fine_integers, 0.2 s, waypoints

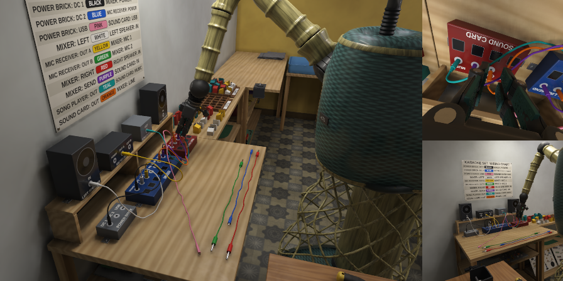R 660 -427 117, 33 -15 -93, 40 92 0, 23. Base. Camera 736 912 762, -14 -87 -46, -99 15 2
65990,-42732,11719,5715,27142,-1060,2310,0,0,0

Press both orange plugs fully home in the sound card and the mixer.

66674,-43053,10782,5717,27142,-1061,2308,1,-1,-2
